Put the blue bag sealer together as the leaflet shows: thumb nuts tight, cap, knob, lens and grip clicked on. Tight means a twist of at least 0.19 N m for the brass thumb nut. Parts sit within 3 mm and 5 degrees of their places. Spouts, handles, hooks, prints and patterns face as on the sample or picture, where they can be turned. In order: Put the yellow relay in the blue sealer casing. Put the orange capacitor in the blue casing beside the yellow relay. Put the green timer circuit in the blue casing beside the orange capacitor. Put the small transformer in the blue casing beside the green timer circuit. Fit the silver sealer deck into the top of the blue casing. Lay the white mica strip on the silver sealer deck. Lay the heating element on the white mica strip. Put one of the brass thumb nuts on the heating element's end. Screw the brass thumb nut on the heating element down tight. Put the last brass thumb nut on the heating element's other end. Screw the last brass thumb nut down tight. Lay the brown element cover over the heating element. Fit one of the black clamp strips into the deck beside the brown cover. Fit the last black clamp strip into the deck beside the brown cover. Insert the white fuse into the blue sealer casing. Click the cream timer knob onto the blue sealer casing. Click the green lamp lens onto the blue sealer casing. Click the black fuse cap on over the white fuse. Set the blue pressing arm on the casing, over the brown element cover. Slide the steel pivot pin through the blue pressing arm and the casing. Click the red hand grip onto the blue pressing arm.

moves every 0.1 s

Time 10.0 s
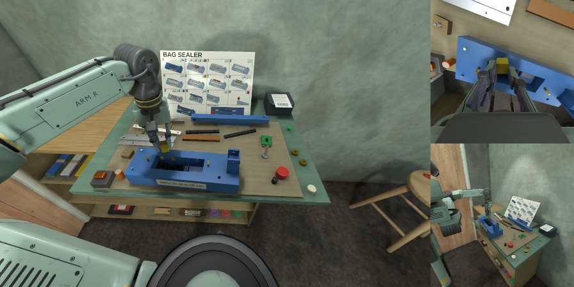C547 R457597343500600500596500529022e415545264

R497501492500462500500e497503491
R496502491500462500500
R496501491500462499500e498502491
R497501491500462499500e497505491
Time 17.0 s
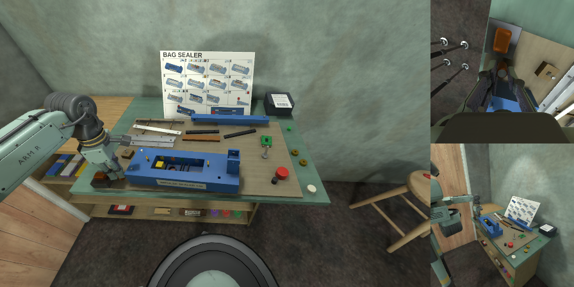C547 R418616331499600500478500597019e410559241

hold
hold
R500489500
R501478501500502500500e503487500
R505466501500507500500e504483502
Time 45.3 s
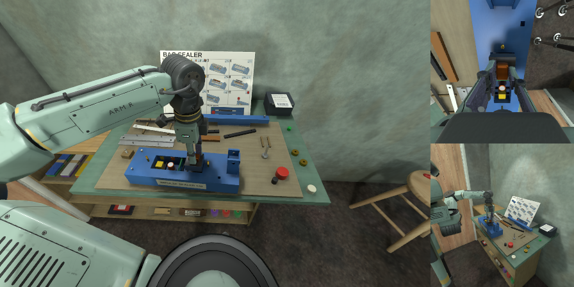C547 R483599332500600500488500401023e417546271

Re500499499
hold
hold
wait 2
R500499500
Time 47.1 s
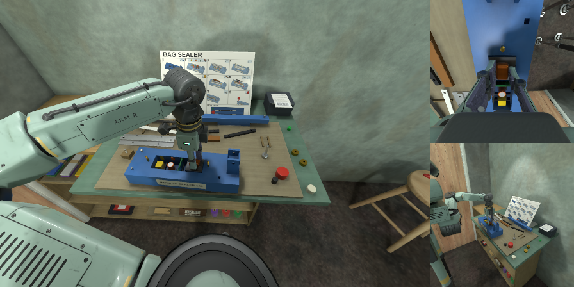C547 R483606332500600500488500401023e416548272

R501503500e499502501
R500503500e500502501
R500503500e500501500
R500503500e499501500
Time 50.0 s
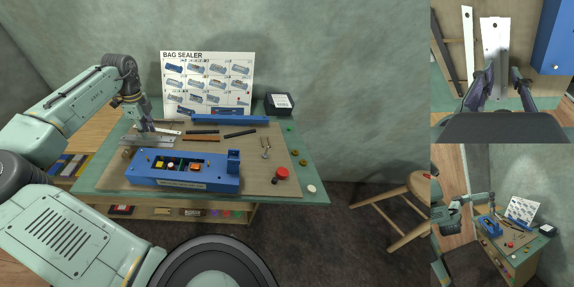C547 R433611372501600499491499400033e417559283

R483516513
R492512506
R498507502
R500503501
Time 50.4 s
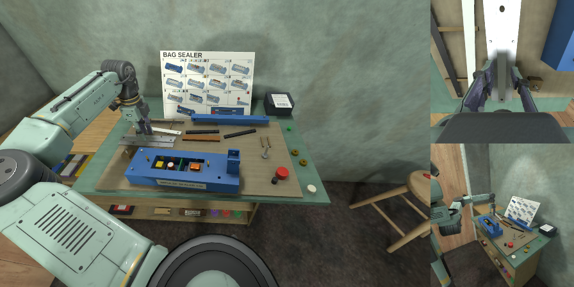C547 R429616375500600500491500400033e417561286

hold
hold
R500507500
R500513501
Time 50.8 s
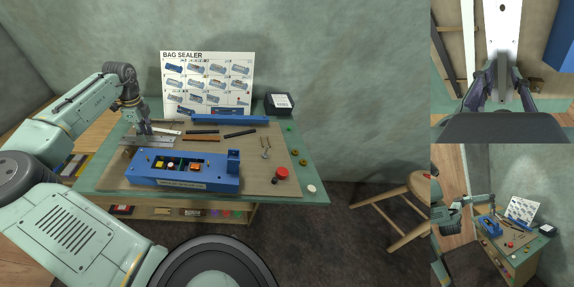C547 R429618375500600500491500400033e417562286

R500513501
R500508500
R500504500
R499502500
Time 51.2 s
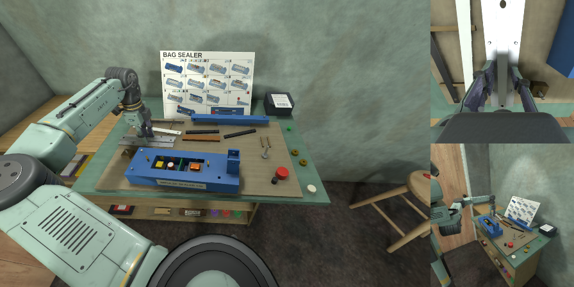C547 R429621375500600500491500400033e417564286

hold
R500500500500500500480
hold
hold
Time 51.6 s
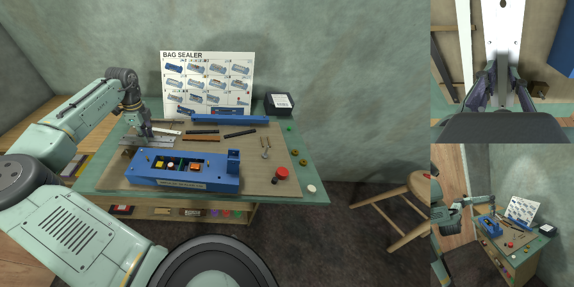C547 R429621375500600500491500400022e416565286

hold
hold
hold
R500500500500500500492
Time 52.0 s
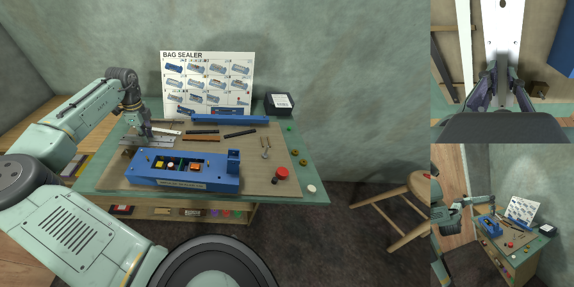C547 R429621375500600500491500400019e417565286

hold
hold
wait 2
R500491499
R502480497e502486500
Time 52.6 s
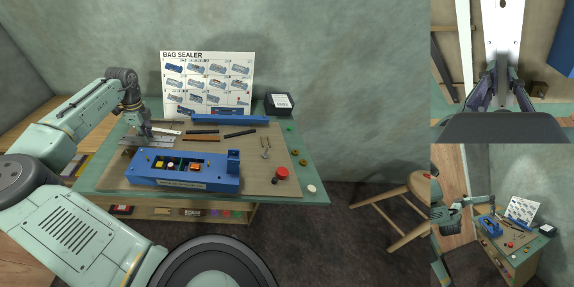C547 R429620375500600500491500400019e417564285

R510466491
R518456482
R525456474500501500500
R531460469e499477480
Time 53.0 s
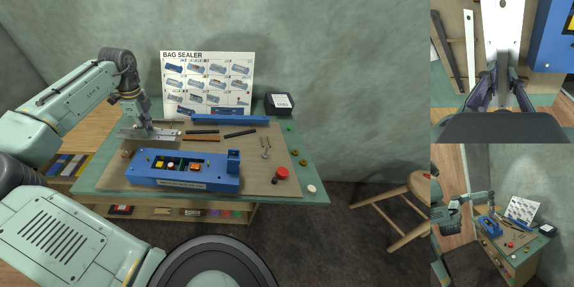C547 R436604368500600501491501400019e416556280

R536466464499501500500e500476478
R539472461e499481477
R541481459499501499500e499486478
R542489458e498490478
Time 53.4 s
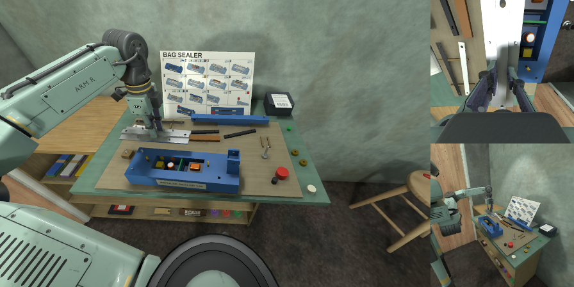C547 R452592351500600501490501401019e416547270

R540498460499501499500e498494481
R536505464e498497485
R527512473499501499500e498501490
R517515483
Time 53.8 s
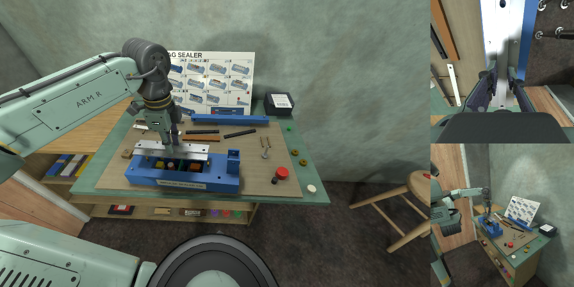C547 R467594336500600500488500401019e415545263

R508513492
R503509497500500500500
hold
R500500500
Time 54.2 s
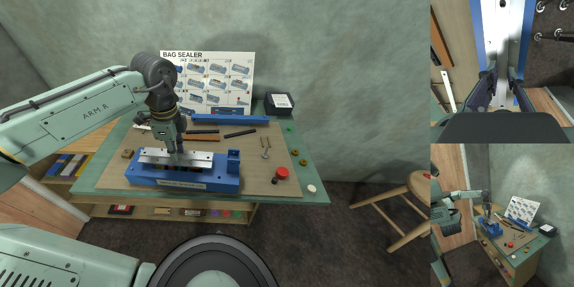C547 R469598334500600500488500401019e414547263

hold
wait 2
R500500500
R500501500
R500503500500501500500
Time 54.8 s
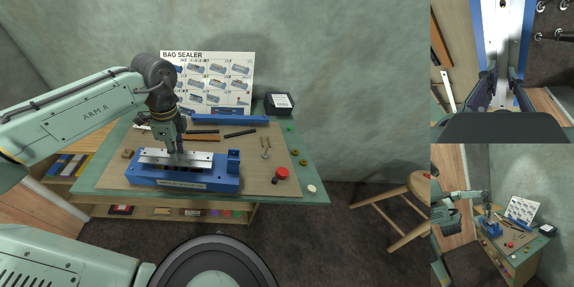C547 R469599334500600500488500401019e414547263

R500504500
R501504500
R501504500
R500504500
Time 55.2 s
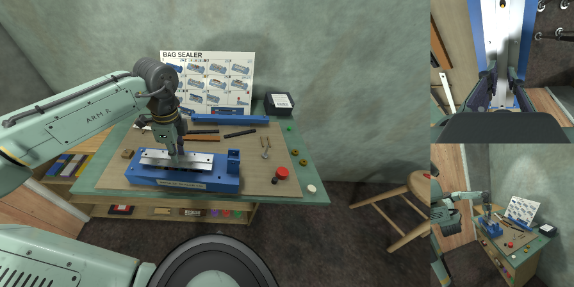C547 R469601334500600500487500401019e414549263

R500504500
R500504499
R500504499
R500506500
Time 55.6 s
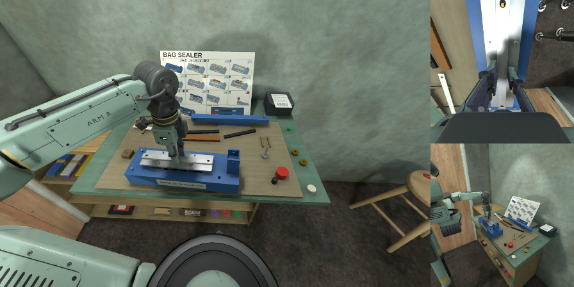C547 R469603334500600501487501401019e413550263

R500499500
hold
hold
hold
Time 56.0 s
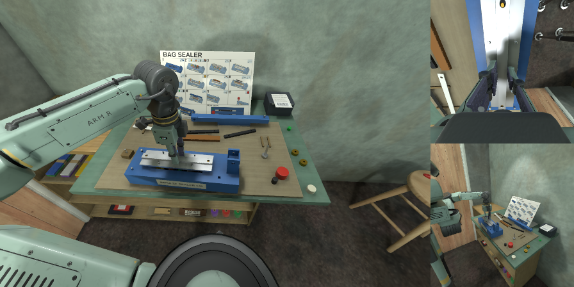C547 R469602334500600500487500401019e413550263

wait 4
R499500499
R499502499
R500504500
R500504500500500500500
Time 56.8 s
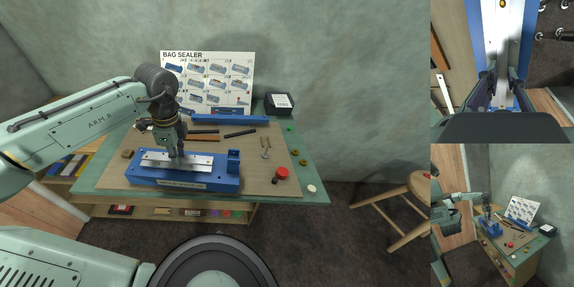C547 R469604334500600500487500401019e413550263

R500503500
R500503499
R500503500
R500503500
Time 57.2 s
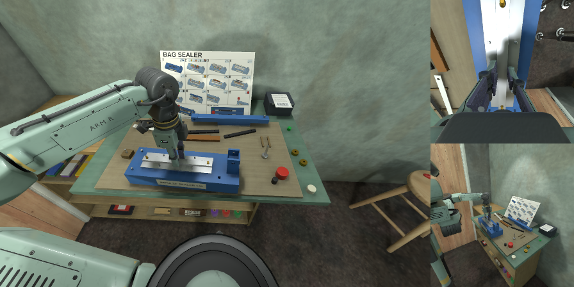C547 R469606334500600500488500401019e413551263

hold
hold
hold
R500500500500500500510
R500500500500500500507
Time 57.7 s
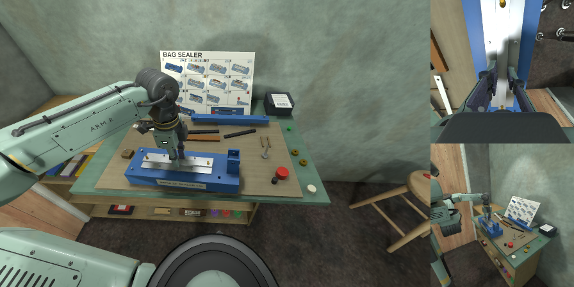C547 R469606334500600500488500401020e412552263

hold
hold
R500497500
R499488501
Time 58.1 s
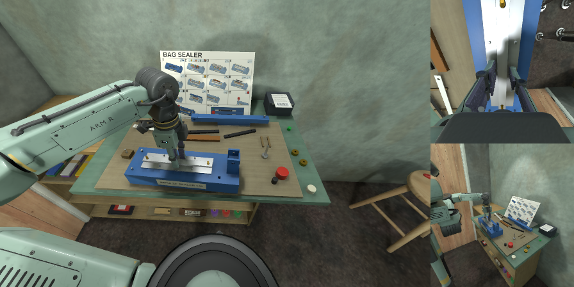C547 R469605334500600500488500401026e412552263

R496479506500500500506e503490501
R487476519500501500500e505489508
R478480533500502500500e506493517
R469490545500503500500e505501524
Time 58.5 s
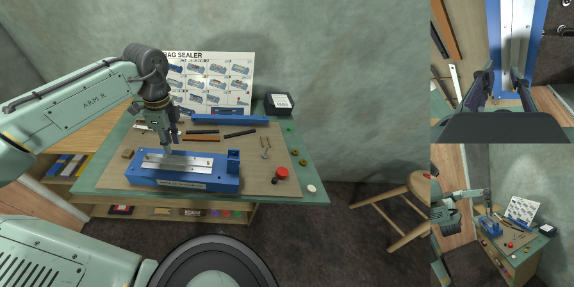C547 R462596344501600500486500401032e414548267

R464501553500503500500e505508531
R462511555500503500500e506512534
R464518553501503501500e508513534
R464522552501503501500e510514535
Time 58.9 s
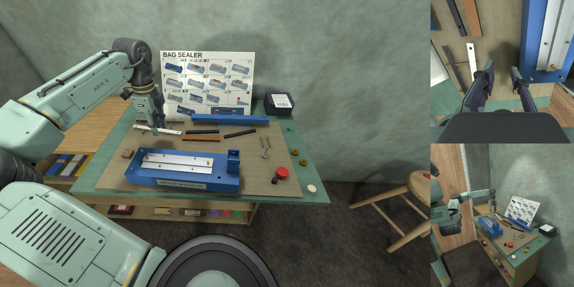C547 R447601368501600499481499402032e417553281

R464524552501503501500
R465525551
R470525545501502502500
R477524534501502502500
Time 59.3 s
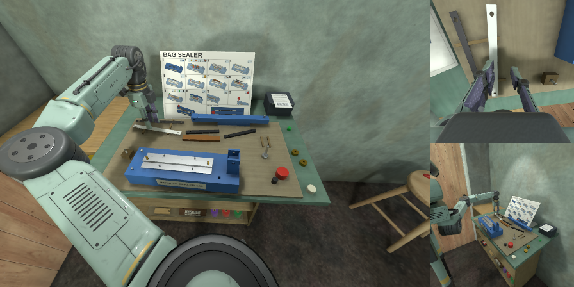C547 R433611388501600498478499403032e424560298

R484521523e510510516
R492517511502501501500e503506506
R498510503
R500505501
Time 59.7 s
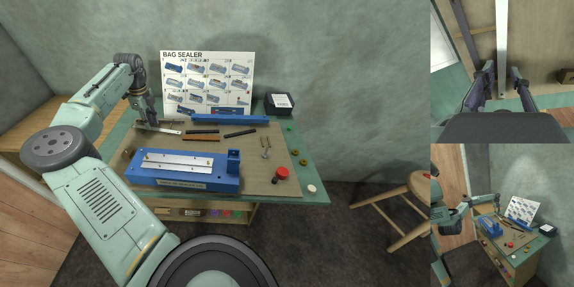C547 R430617392500600500477500403032e427564303

hold
hold
hold
R500505500
R500509500
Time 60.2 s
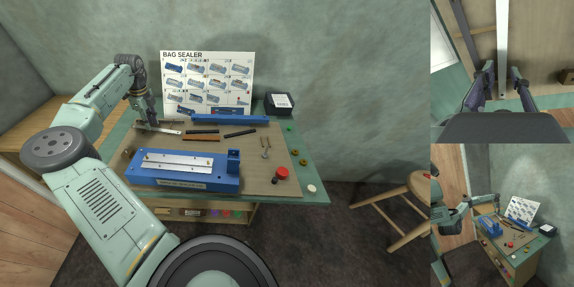C547 R430618393500600500476500403032e427564302

R500510500
R500507500
hold
R499501500
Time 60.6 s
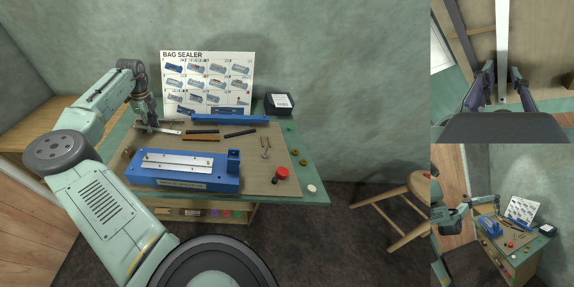C547 R430621393500600500477500403032e426566302

R499500500500500500483
R500500500
hold
hold
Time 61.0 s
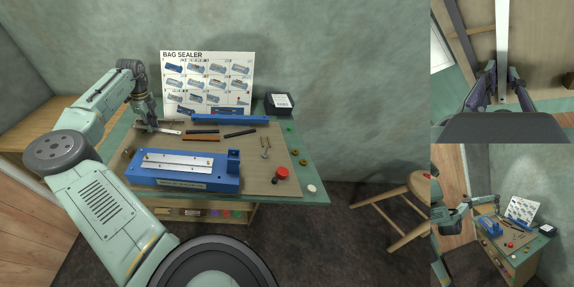C547 R430621393500600500477500403020e426566302

hold
hold
hold
R500500500500500500495
hold
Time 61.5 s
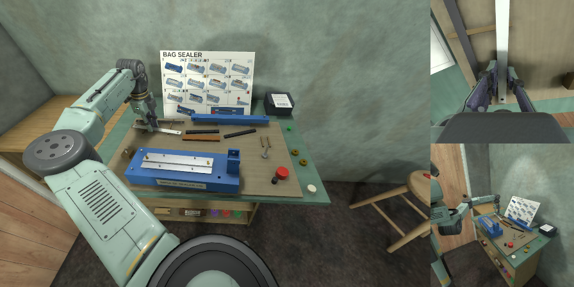C547 R430621393500600500476500403019e426566302

hold
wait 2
R501492498
R504483494500499500500
R511479481e491486484
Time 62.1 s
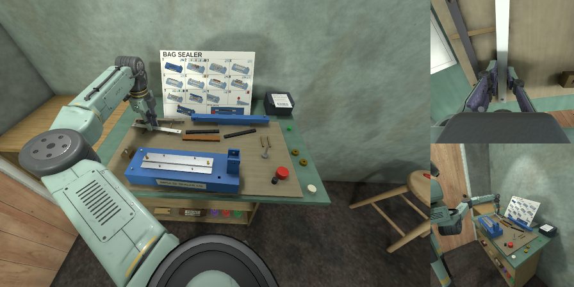C547 R431618391500600500477500403019e426564301

R519480467500498500500e485483473
R526481457499497499500e482487464
R530482451499498499500e483488463
R531483449499498499500e486487463
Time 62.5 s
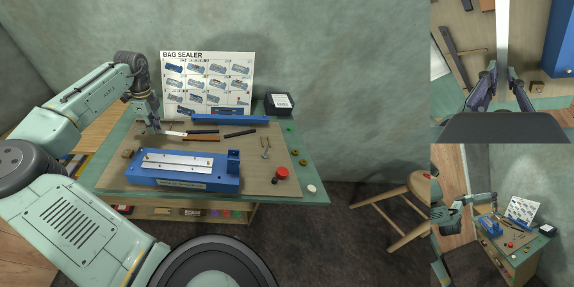C547 R441609374499600501480501402019e418558287

R531482448499497499500e489486464
R531483449498497499500e492487466
R531483448498497499500e494487467
R530484451499497499500e496489470
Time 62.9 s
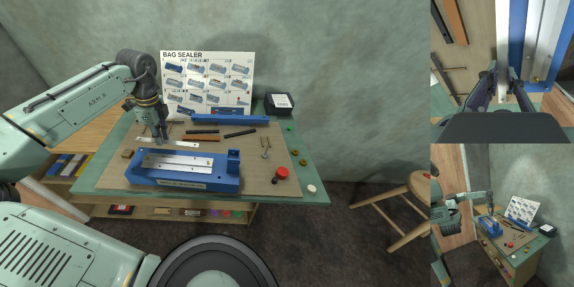C547 R454602352499600501484501401019e414552271

R528486455499498499500e497490473
R522494464499498499500e498494479
R515501475e499497486
R509506487e499502494
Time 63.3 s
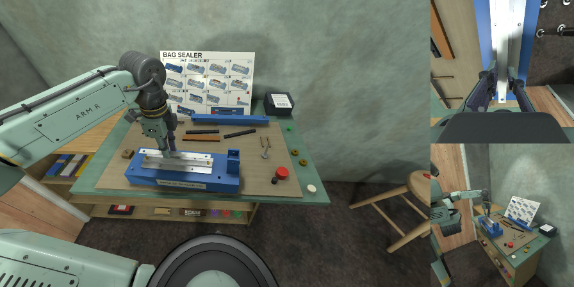C547 R463599336500600501487501401019e413549261

R504507495
hold
R499501500
hold
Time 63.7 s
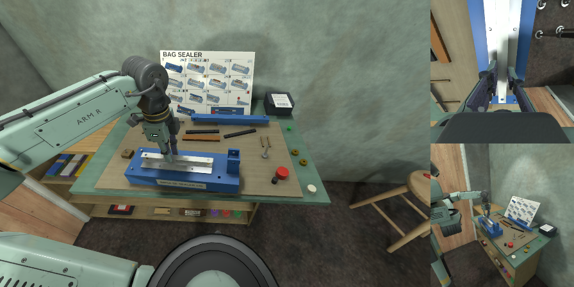C547 R464600334500600500487500401019e413550261

hold
hold
R500501500
hold
R500502500
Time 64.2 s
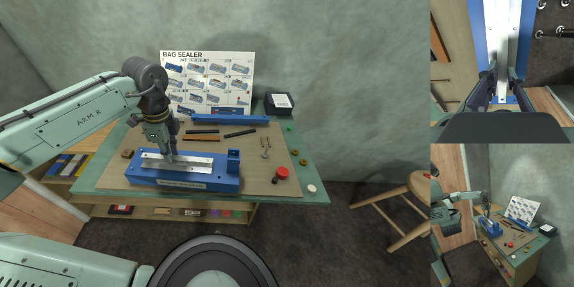C547 R464601334500600500487500401019e413550261

R500504500
R500505500
R500504500
R500504500
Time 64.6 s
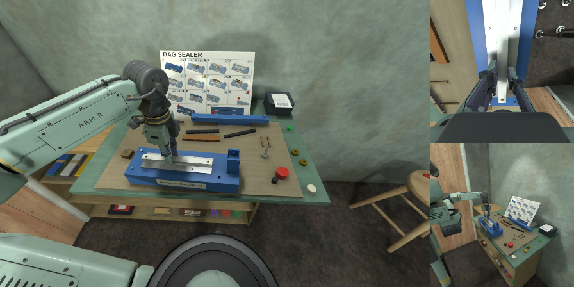C547 R464603334500600500487500401019e412551261

R500504500
R500503500
R500502500
hold
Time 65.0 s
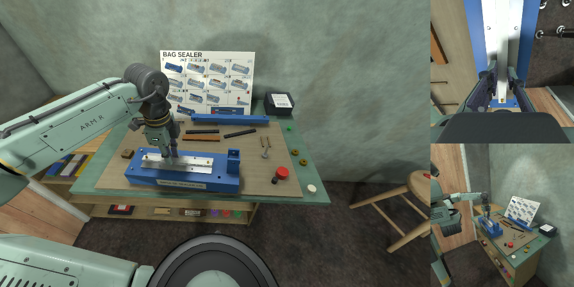C547 R464604334500600500487500401019e412552261

R500501500
hold
hold
R500500500500500500510
R500500500500500500507
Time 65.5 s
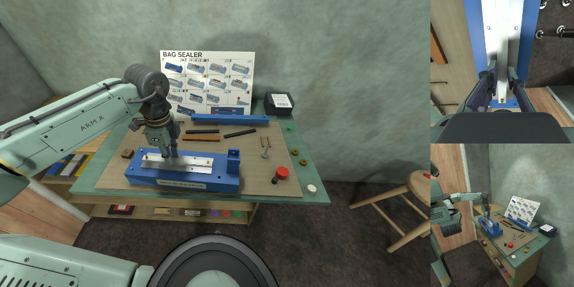C547 R464604334500600500487500401020e412552261

hold
hold
R500498500
R500490501
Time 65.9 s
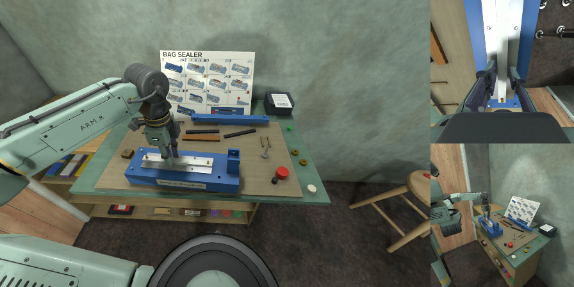C547 R464603334500600500487500401026e412552261

R498482505e503490502
R492479518500499500500e505489511
R485482531499499500503e506492521
R478491544499499500500e507498530
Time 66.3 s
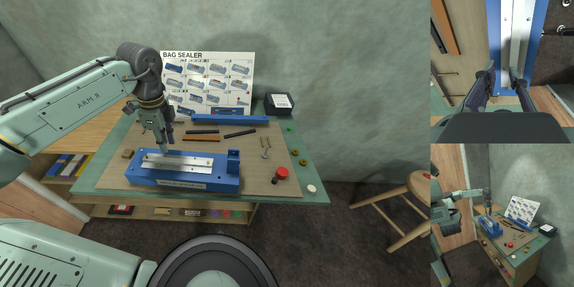C547 R459595344500600499488499401029e414549266

R474500553500498500500e508503535
R474509555e509507537
R474514555501499501500e510510538
R474518554501499501500e512513539
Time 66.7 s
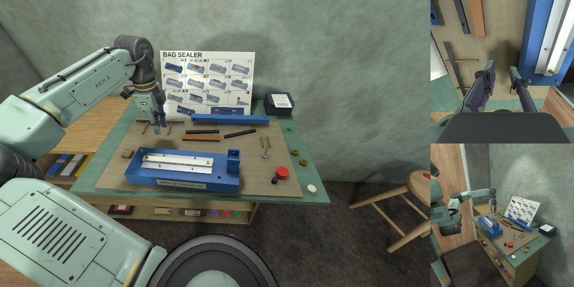C547 R448599368501600499490499400029e418551282

R474519554501498501500e515513539
R473520555e519514542
R474519553502499501500e522514543
R475520552502499501500e527515544
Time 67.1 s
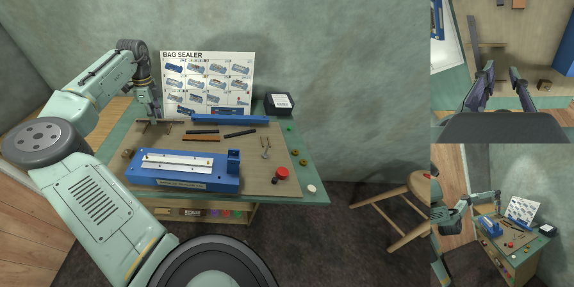C547 R437607391501600499493499400029e427557300

R477520547
R483520536501499501500
R489519523
R494515512
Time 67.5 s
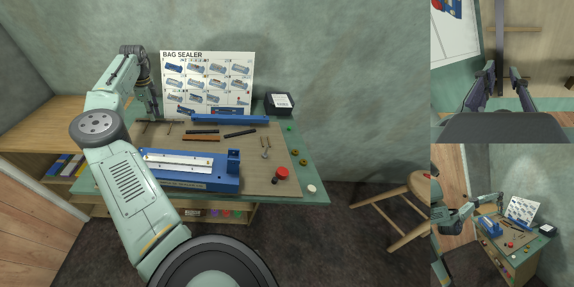C547 R431615405501600499494499400029e439563316

R497510505
R499505501
hold
R500501500
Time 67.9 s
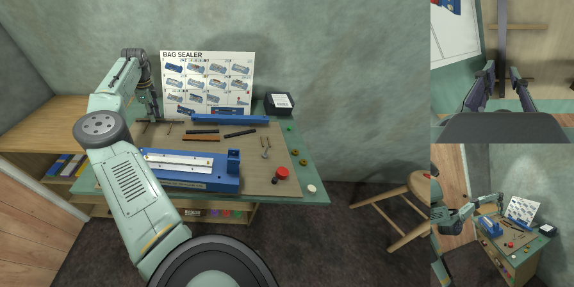C547 R431617405500600499494499400029e440565316

hold
R500501500
R500505500
R500509500
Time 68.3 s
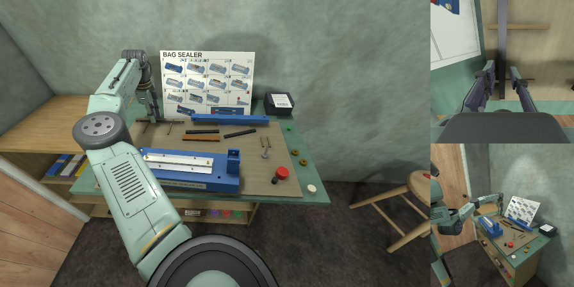C547 R431619405500600500494500400029e440566316

R500510500501500500500
R500507500
R500503500
hold
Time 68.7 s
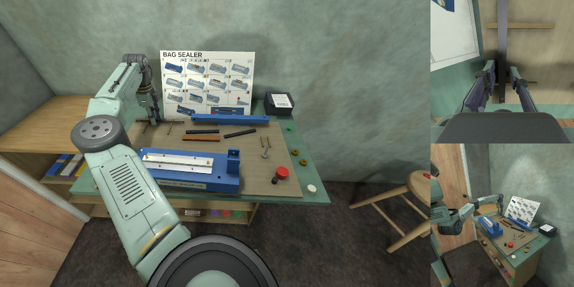C547 R431621405500600501494501400029e438567315

R500501500500500500482
hold
R500500500
hold
